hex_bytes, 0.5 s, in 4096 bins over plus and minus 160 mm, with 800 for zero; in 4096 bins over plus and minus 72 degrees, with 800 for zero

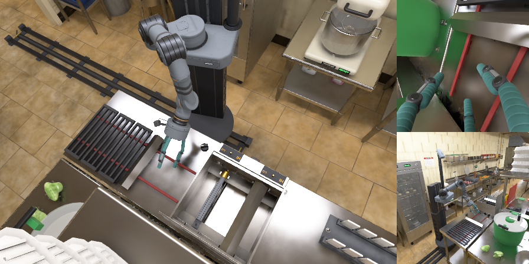R -235 1101 400, -40 66 -63, -56 37 74, 75. Base. Camera 2072, -7 89 44, 100 8 0

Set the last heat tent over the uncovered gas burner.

8008008008008008006A465829B800
